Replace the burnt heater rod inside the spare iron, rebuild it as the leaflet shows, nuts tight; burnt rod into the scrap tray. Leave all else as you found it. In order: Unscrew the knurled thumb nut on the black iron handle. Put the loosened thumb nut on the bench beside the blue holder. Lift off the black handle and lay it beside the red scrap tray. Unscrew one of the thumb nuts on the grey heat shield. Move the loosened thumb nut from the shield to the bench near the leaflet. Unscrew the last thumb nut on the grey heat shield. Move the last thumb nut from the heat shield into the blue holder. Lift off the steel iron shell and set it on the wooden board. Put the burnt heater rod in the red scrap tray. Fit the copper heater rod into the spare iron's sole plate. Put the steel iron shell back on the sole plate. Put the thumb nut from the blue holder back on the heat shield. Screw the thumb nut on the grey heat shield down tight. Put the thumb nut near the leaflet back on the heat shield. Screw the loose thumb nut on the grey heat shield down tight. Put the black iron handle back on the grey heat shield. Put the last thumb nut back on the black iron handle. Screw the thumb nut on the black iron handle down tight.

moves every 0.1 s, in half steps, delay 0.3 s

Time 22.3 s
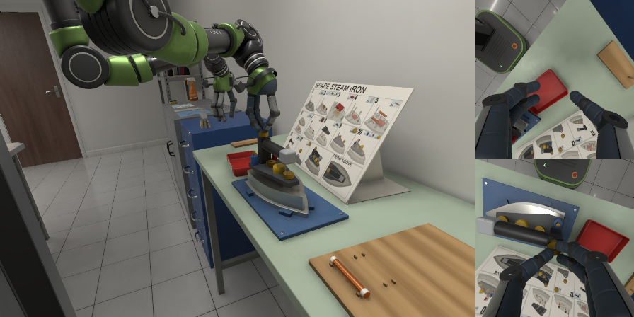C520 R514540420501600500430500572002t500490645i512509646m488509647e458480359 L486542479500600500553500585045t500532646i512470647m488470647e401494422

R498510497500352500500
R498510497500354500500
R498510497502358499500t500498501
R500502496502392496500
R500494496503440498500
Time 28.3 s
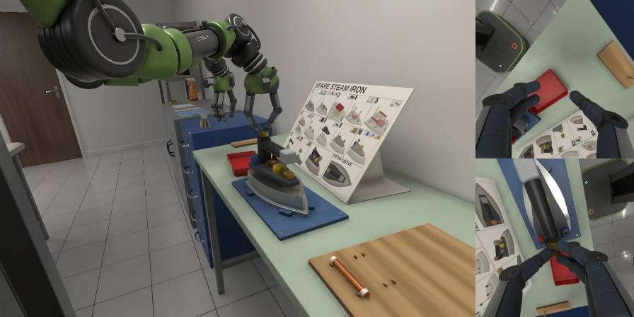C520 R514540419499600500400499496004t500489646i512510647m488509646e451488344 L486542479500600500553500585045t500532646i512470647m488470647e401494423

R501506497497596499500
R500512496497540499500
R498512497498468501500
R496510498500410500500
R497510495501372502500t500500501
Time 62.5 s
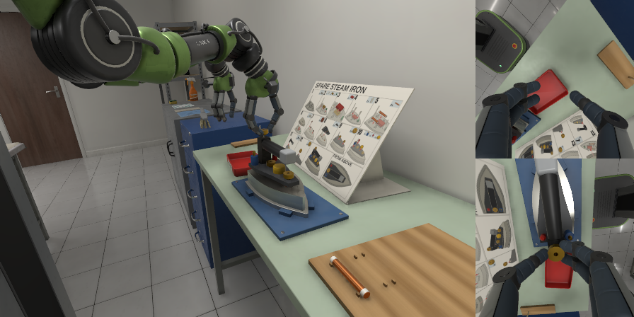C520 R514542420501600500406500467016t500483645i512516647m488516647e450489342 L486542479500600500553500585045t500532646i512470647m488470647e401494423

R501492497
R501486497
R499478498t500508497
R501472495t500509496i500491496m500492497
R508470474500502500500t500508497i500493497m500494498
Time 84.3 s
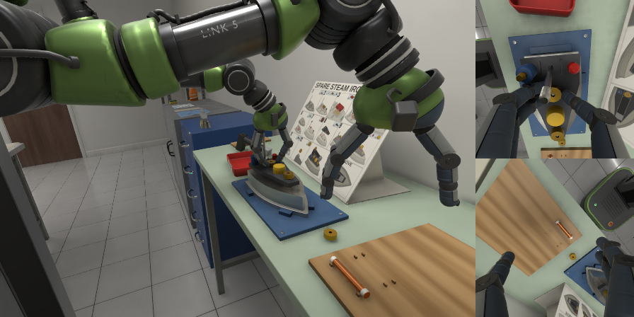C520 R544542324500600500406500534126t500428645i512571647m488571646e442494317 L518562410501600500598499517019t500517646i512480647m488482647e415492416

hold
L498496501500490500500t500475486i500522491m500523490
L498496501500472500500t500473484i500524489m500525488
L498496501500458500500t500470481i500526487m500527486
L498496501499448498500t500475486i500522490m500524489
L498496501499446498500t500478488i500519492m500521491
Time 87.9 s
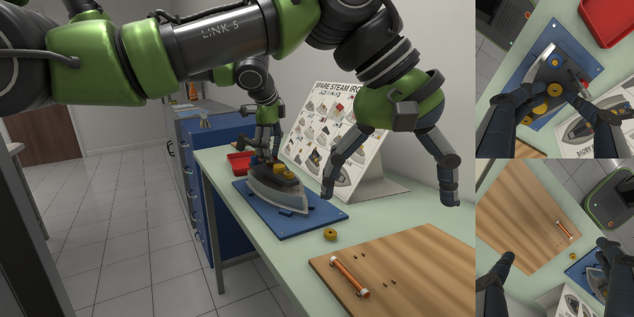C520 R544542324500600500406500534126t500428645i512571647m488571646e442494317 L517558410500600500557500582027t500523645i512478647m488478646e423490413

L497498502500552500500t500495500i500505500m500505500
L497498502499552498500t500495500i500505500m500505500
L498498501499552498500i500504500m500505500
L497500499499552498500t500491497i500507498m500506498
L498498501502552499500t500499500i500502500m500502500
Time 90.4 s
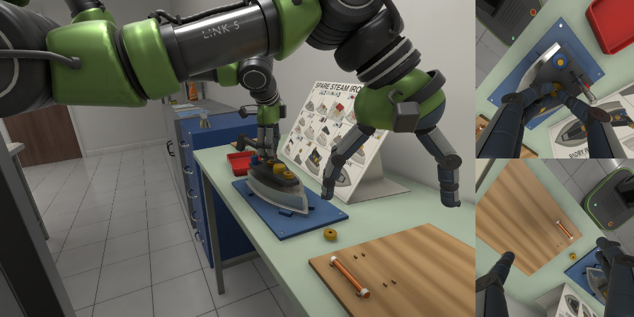C520 R544542324500600500406500534126t500428645i512571647m488571646e442494316 L517558410499600499555501583004t500512646i512490646m488491647e423490413

L502508503500576496500
L499514503500528496500
L498512501499468498500
L496508500500420500500t500501500
L496508500500386500500
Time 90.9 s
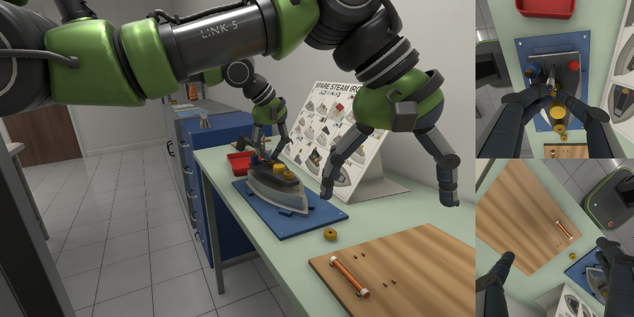C520 R544542324500600500406500534126t500428645i512571647m488571646e442494316 L517558410499600500599501512003t500511646i512490646m488491647e414492416

L496508500500366500500
L497508502500356500500
L497508502500356500500t500501501
L495500503503388501500
L495492503503436501500
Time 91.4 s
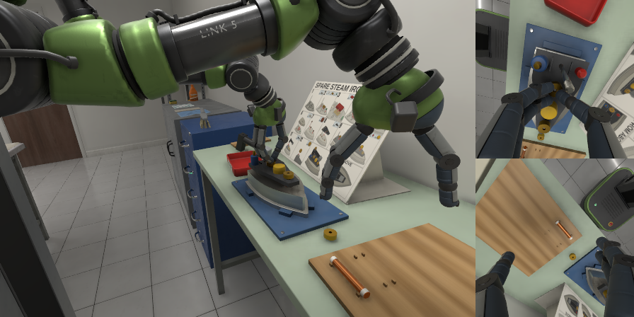C520 R544542324500600500406500534126t500428645i512571647m488571646e442494316 L517559410500600499582500557003t500510645i512490646m488491646e418491414

L495490503503508501500
L497490502501572502500
L497492502500618500500
L497496502500636500500
L497496502501638497500
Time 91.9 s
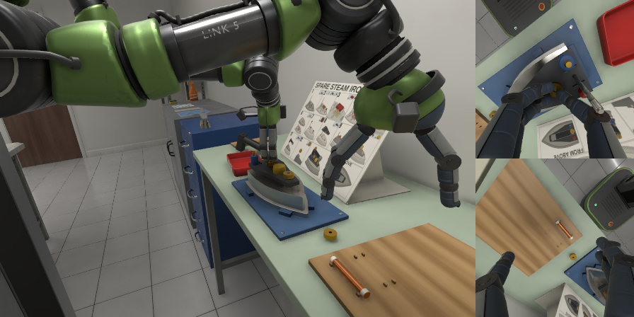C520 R544543324500600500406500534126t500428645i512571647m488571646e442494317 L517558410501600500532500595003t500511646i512490646m488491646e428488411

L499498503500632496500
L502500503500608496500
L502510503500568496500
L499514503501514497500
L498512501499456498500
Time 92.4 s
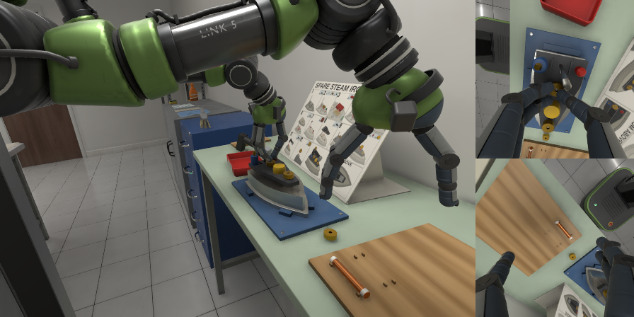C520 R544542324500600500406500534126t500428645i512571647m488571646e442494316 L517558410498600500594502535004t500511646i512490646m488491646e416492415

L496508500500412500500
L496508500500382500500t500501500
L496508500501364502500
L497508502501356502500
L495506503503360501500
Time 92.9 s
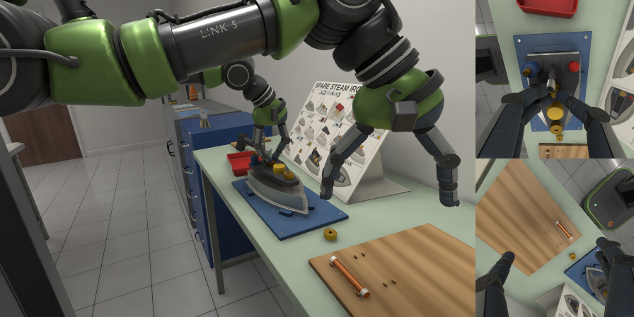C520 R544542324500600500406500534126t500428645i512571647m488571646e442494316 L517559410500600499593500536003t500511645i512490646m488491646e417492415

L493498504503398501500t500497499i500502499m500503499
L492490502503442501500t500492497i500506498m500507498
Lt500487494i500510496m500511495
L497488502t500502502i500498501m500498501
Lt500506503
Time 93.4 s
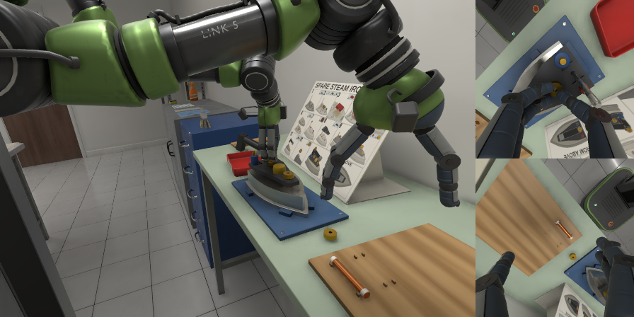C520 R544542324500600500406500534126t500428645i512571647m488571646e442494317 L518559410501600499536500593003t500511645i512491646m488491646e427488411

hold
hold
Lm500499500
hold
L498500501
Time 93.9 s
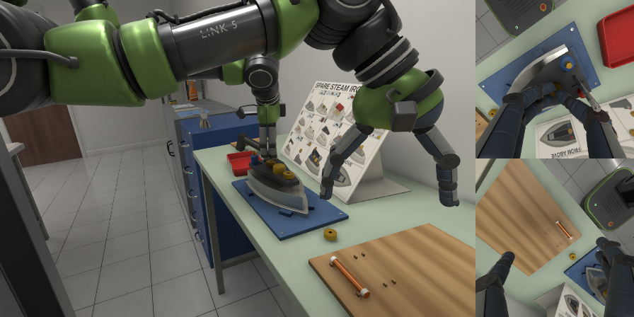C520 R544542324500600500406500534126t500428645i512571647m488571646e442494316 L517557410500600500526500596001t500510645i512491646m488492647e429487411

hold
hold
L498500501500546500500
L498500501500592500500
L497500502500628500500
L497496502499640498500
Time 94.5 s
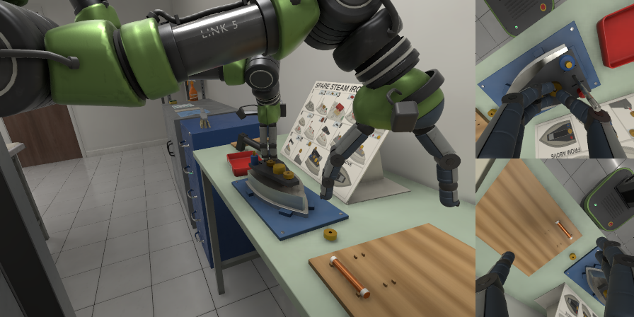C520 R544542324500600500406500534126t500428645i512571647m488571646e442494316 L517558410500600500527500596003t500511645i512491646m488491647e429487411

L497496502499636498500
L499496503500630496500
L501502502500600496500
L503512501500560496500
L501516502501502497500
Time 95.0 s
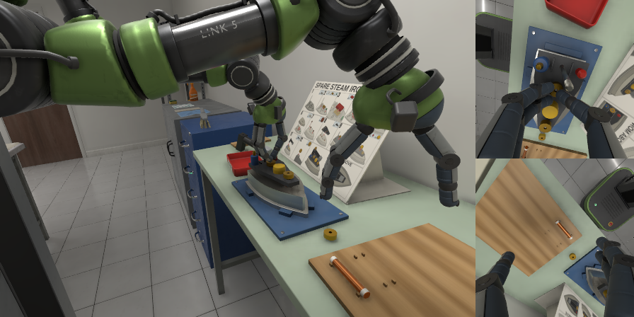C520 R544542324500600500406500534126t500428645i512571647m488571646e442494316 L517558410498600500595502532003t500511645i512491646m488491647e416492416

L498512501499446498500
L496508500500404500500
L496508500500378500500
L497508502500362500500t500501501
L497508502500354500500
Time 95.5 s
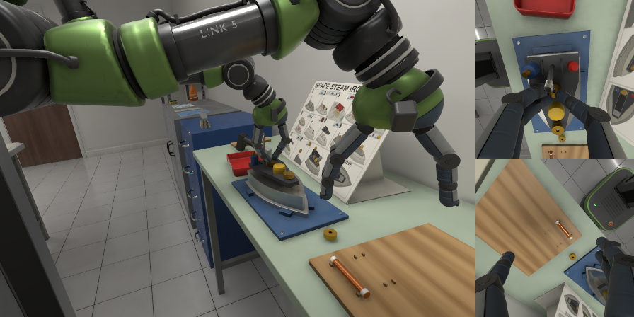C520 R544542324500600500406500534126t500428645i512571647m488571646e442494317 L517559410500600500597500524002t500510645i512491646m488490646e415492416

L497506502503366501500
L494498501503406501500
L494490501503464501500
L494490501501536502500t500502501
L497492502500592500500t500501501
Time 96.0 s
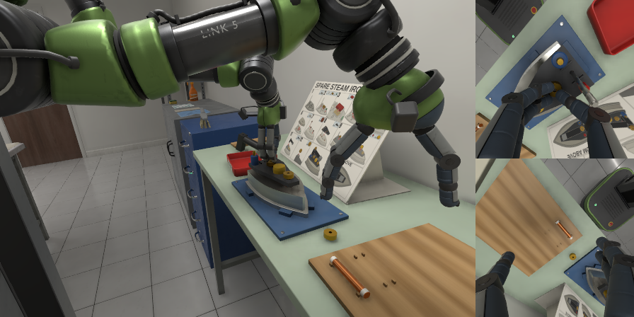C520 R544542324500600500406500534126t500428645i512571647m488571646e442494317 L518559410500600499539501592002t500510645i512491646m488490647e426489412

L497494502500628500500t500499500
L497496502501638497500t500499499
L498496504501634497500t500499499
L499498503500626496500
L502504503500592496500
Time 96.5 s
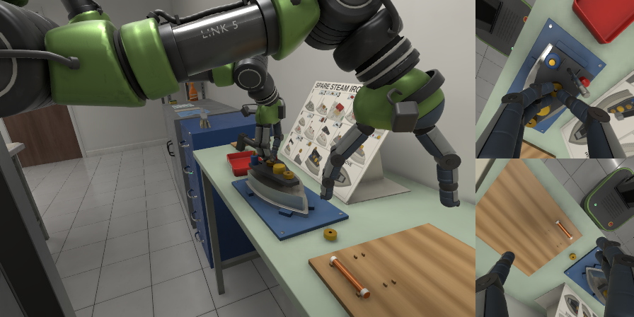C520 R544542324500600500406500534126t500428645i512571647m488571646e442494316 L517558410498600499572502569003t500511646i512491646m488490647e422490413

L502512503
L501514502501490497500
L497510499500438500500
L496508500500398500500
L497508499500374500500t500501501
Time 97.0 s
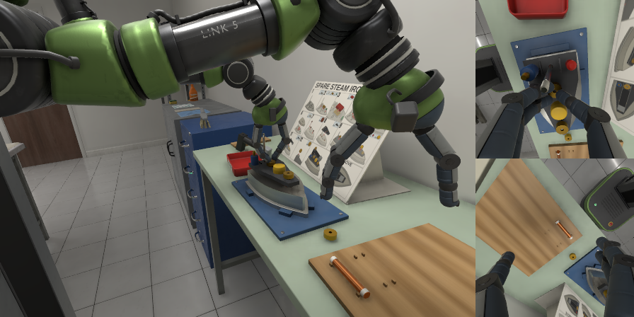C520 R544542324500600500406500534126t500428645i512571647m488571646e442494316 L517559410500600500600500508002t500510645i512491646m488490647e414492417

L498508501500360500500
L497508502503352501500t500501501
L497504502503372501500
L495496503503416501500
L494490501503478501500
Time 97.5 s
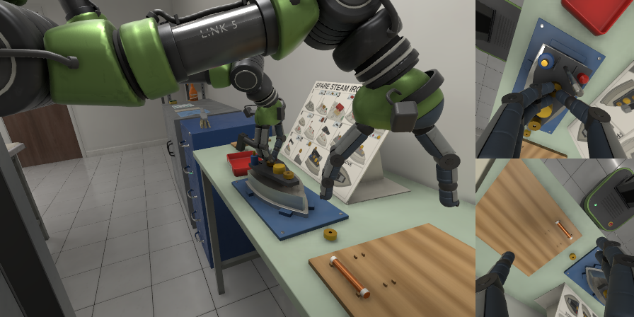C520 R544542324500600500406500534126t500428645i512571647m488571646e442494317 L518559410500600499567501574002t500510645i512491646m488491646e420491414

L494490501501548502500
L494492501500602500500
L495494503500632500500
L497496502501638497500
L499496503500634496500
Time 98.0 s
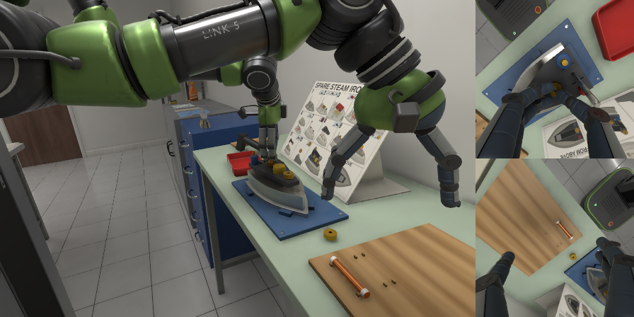C520 R544543324500600500406500534126t500428645i512571647m488571646e442494316 L517558410499600500544501590003t500511646i512491646m488490647e427488411

L502498503500620496500
L502506503500584496500
L502514503500538496500
L498514501499478498500
L497510499500430500500
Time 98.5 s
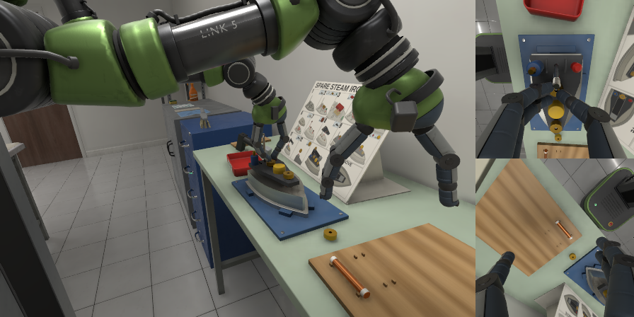C520 R544542324500600500406500534126t500428645i512571647m488571646e442494317 L517558410499600500598501518003t500511646i512491646m488490647e415492416

L496508500501392502500
L496508500501370502500
L497508502500358500500
L495508503502352499500
L495502503503380501500
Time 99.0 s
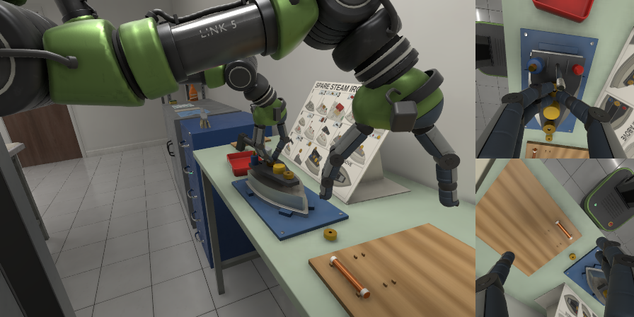C520 R544542324500600500406500534126t500428645i512571647m488571646e442494316 L517559410500600500589501546003t500511645i512491646m488490647e416492415

L493494504503424501500
L492490502
hold
hold
L498496501
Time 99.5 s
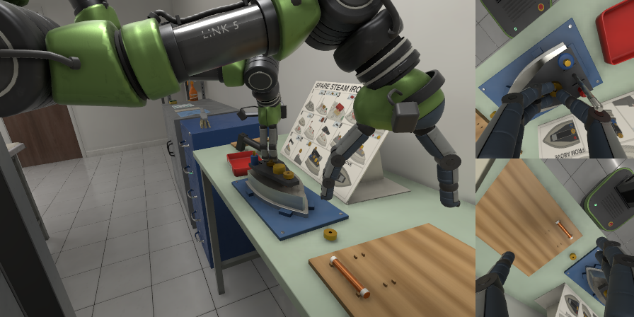C520 R544543324500600500406500534126t500428645i512571647m488571646e442494317 L517559410500600500529500596003t500511646i512491646m488490647e428488411

Lt500499500
hold
hold
L498498501500508500500
L498498501500546500500
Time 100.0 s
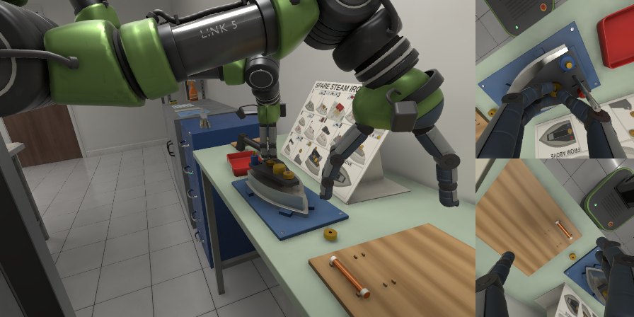C520 R544542324500600500406500534126t500428645i512571647m488571646e442494316 L517558410500600500526500597003t500511646i512491646m488490647e429487411

L496498500500590500500
L496500500500624500500
L497498502499638498500
L498498504499638498500
L500496504500630496500
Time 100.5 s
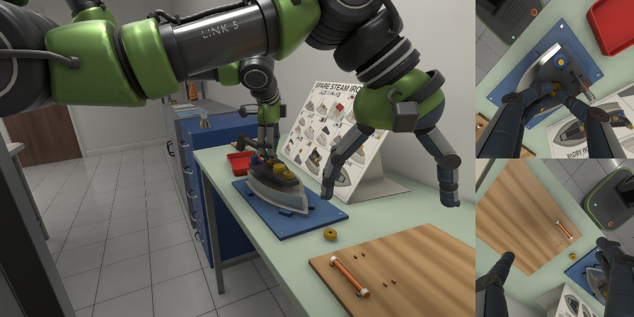C520 R544542324500600500406500534126t500428645i512571647m488571646e442494316 L517558410499600500553501585003t500510646i512491646m488490647e426489412

L502502503500600496500
L503510501500560496500
L500516500499502498500
L497512499499448498500
L496508500500404500500
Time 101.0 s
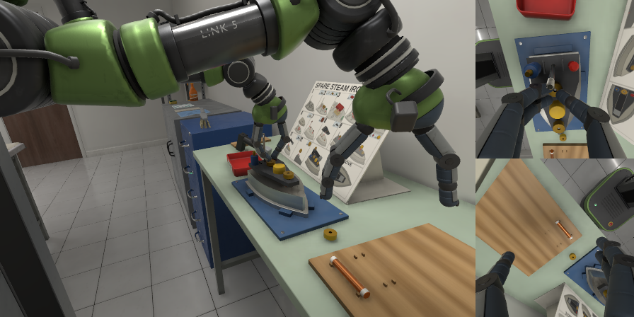C520 R544542324500600500406500534126t500428645i512571647m488571646e442494317 L517558410499600500599501513003t500510646i512491646m488490647e415492416

L494508501500378500500t500502500
L496508500500362500500
L497508502503354501500
L497504502503364501500t500501501
L497496502503406501500
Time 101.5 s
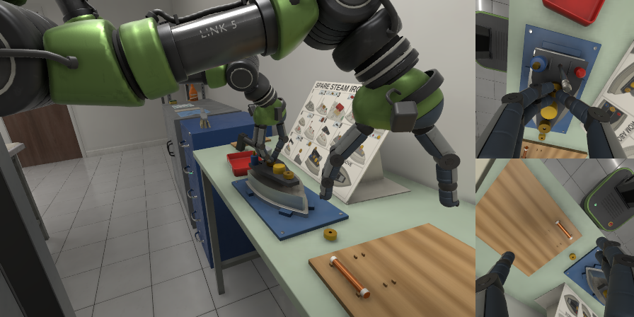C520 R544542324500600500406500534126t500428645i512571647m488571646e442494316 L517559410500600499583501555002t500510645i512491646m488491646e417491415

L497490502503464501500
L496490500500536500500t500501501
L496492500500592500500
L495494503500626500500
L495496503501638497500t500499500
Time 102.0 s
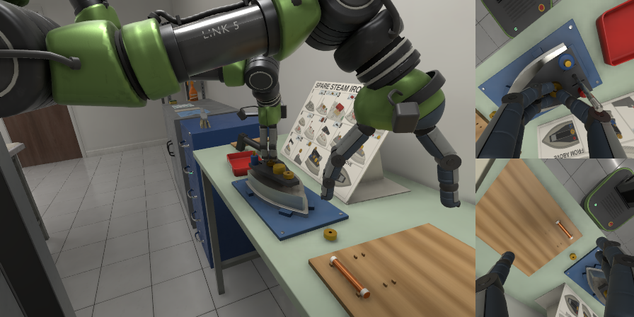C520 R544543324500600500406500534126t500428645i512571647m488571646e442494317 L518558410500600500531500595003t500511646i512491646m488491646e429488411

L498496504501636497500
L500498504500626496500
L504504502500592496500
L504512502
L500514500501490497500
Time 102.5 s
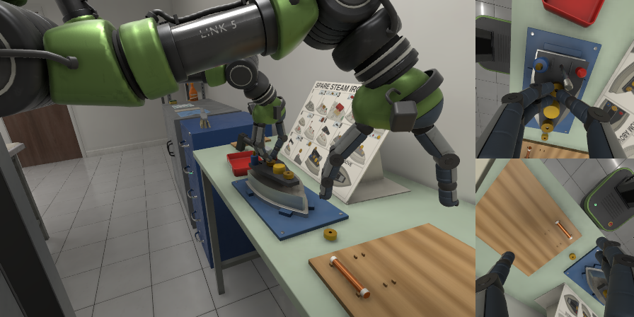C520 R544542324500600500406500534126t500428645i512571647m488571646e442494316 L516558410498600500593502537003t500511646i512491646m488491646e417492415

L497510502500438500500
L494508501500398500500
L494508501500374500500t500502500
L497508502500360500500
L497508502501352502500
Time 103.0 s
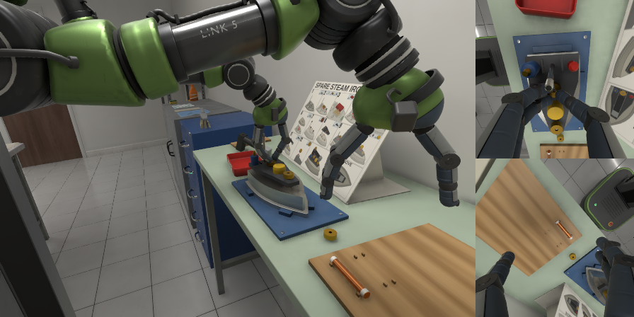C520 R544542324500600500406500534126t500428645i512571647m488571646e442494316 L517559410500600500594500534002t500510645i512491646m488491646e416492415

L497504502503372501500t500500501
L495496503503416501500
L495490503503478501500
L494490501501548502500
L496492500500600500500
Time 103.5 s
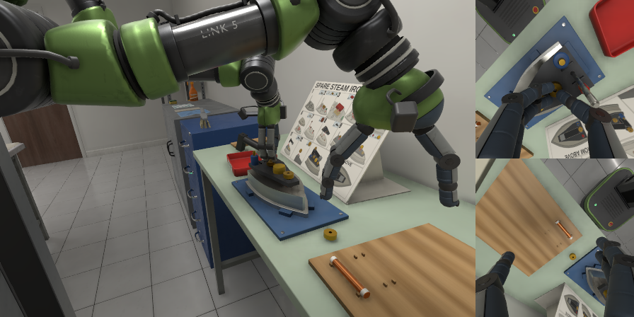C520 R544542324500600500406500534126t500428645i512571647m488571646e442494317 L518559410500600499537501593003t500511645i512491646m488491646e426488412

L496494500500632500500
L497496502501638497500
L500496504501634497500
L502498503500620496500
L502506503500584496500
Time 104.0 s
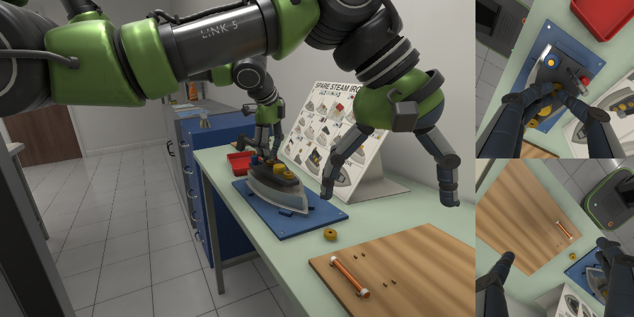C520 R544542324500600500406500534126t500428645i512571647m488571646e442494316 L517558410498600499575502566003t500511646i512491646m488491646e421490413

L501514502500540496500
L498514501499480498500
L497510502500430500500
L494508501500392500500
L494508501501368502500
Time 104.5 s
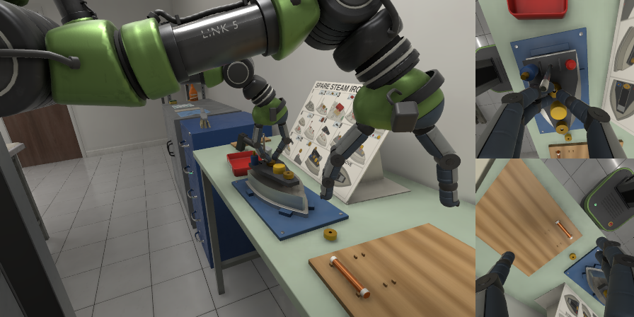C520 R544542324500600500406500534126t500428645i512571647m488571646e442494316 L517559410500600500600500509002t500510645i512491646m488491646e414492416

L497508502500358500500
L497510502501352502500
L495502503503380501500
L493494504503424501500
L492490502
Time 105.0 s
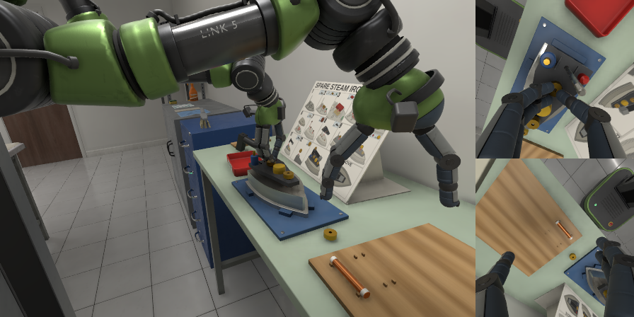C520 R544542324500600500406500534126t500428645i512571647m488571646e442494317 L518559410500600499556501583003t500511645i512491646m488491646e424489413

hold
hold
hold
hold
hold
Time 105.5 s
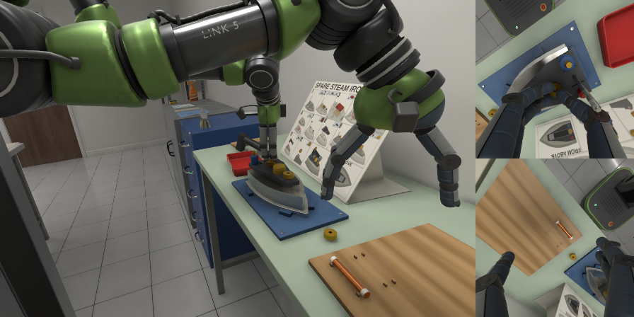C520 R544542324500600500406500534126t500428645i512571647m488571646e442494317 L517558410500600500526500597003t500511646i512491646m488491646e429488411

L498498501500546500500
L498498501500592500500
L497500502500628500500
L497498502499640498500
L497498502501638497500
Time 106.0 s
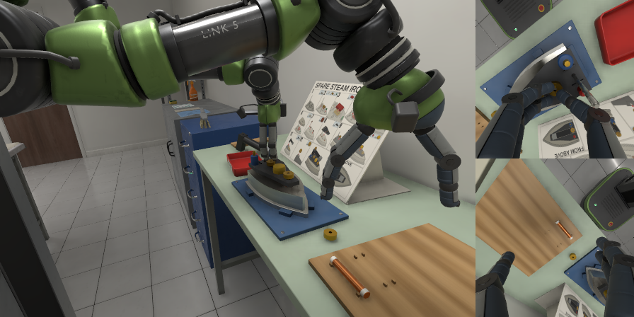C520 R544542324500600500406500534126t500428645i512571647m488571646e442494316 L517557410500600499537501593003t500511646i512491646m488491646e428488411

L499496503500630496500
L502502503500600496500
L504512502500560496500
L501516502501502497500
L497512499499446498500
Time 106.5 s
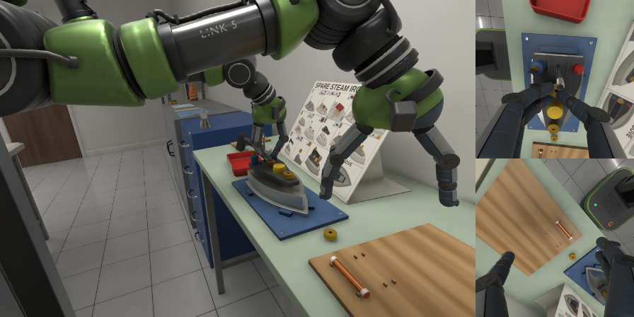C520 R544542324500600500406500534126t500428645i512571647m488571646e442494316 L517558410498600500597502524003t500511646i512491646m488491646e416492416

L495508499500404500500
L495508499500378500500
L497508502500362500500
L495508503500354500500
L495506503503366501500
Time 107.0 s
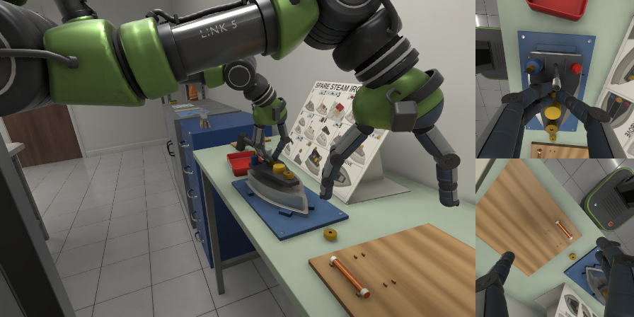C520 R544542324500600500406500534126t500428645i512571647m488571646e442494316 L517559410500600500592500539003t500511645i512491646m488491646e416492416

L493498504503406501500
L494492501503464501500
L494490501501536502500
L496492500501592502500
L497494502500626500500
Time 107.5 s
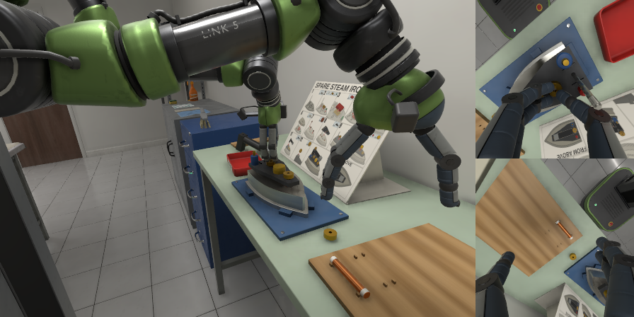C520 R544543324500600500406500534126t500428645i512571647m488571646e442494317 L518558410500600500531500595003t500511645i512491646m488491647e428488411

L497496502499638498500
L498496504501636497500
L500498504500626496500
L502504503500592496500
L501512502
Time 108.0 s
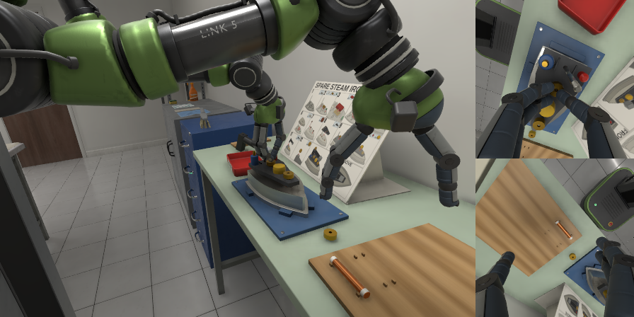C520 R544542324500600500406500534126t500428645i512571647m488571646e442494316 L517558410498600499584502554003t500511646i512491646m488491647e419491414

L500514500499490498500
L498510501500438500500
L496508500500398500500
L494508501501374502500
L495508503500360500500
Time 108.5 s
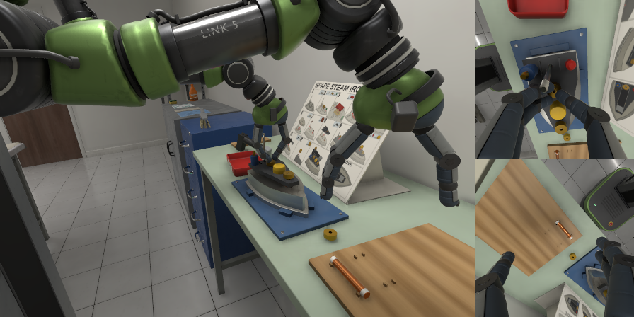C520 R544542324500600500406500534126t500428645i512571647m488571646e442494317 L518559410500600500599500514002t500510645i512491646m488491646e414492416

L495510503501352502500
L495504503503372501500
L494496501503414501500
L494490501503478501500
L494490501501548502500
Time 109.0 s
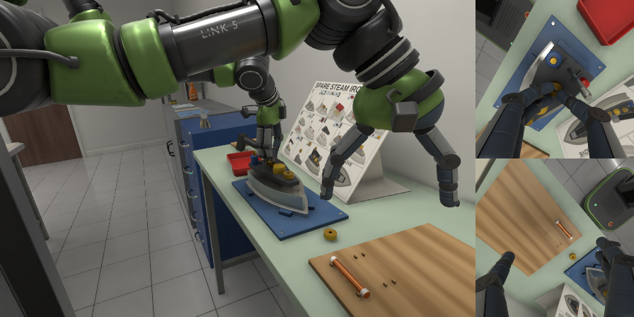C520 R544542324500600500406500534126t500428645i512571647m488571646e442494317 L518558410500600499551501586003t500511645i512491646m488491647e423490413

L495492503500602500500
L495496503500632500500
L497496502501638497500
L499496503501634497500
L502498503500620496500
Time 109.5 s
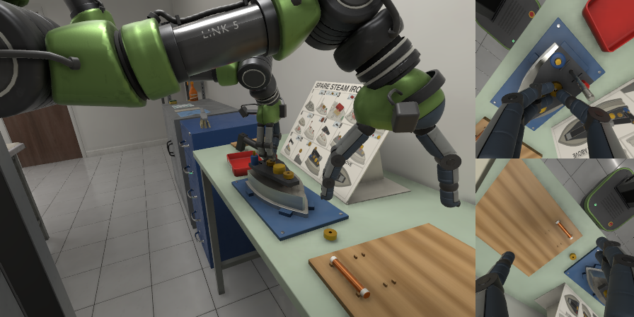C520 R544542324500600500406500534126t500428645i512571647m488571646e442494316 L517558410499600499560501580003t500511646i512491646m488491647e424489412

L504506502500584496500
L501514502500540496500
L498514501499480498500
L496508500500430500500
L497508499500392500500
